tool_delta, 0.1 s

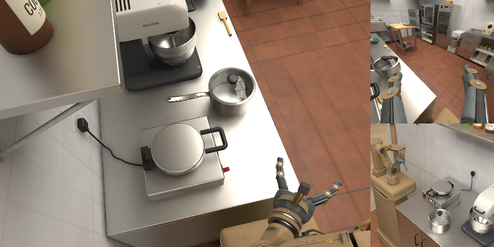R 220 615 199, 55 29 79, 83 -11 -54, 106, tips 0 -63 122, 10 62 123, -10 62 123. Camera 1853, -8 87 49, 100 9 0

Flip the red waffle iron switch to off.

R500500500
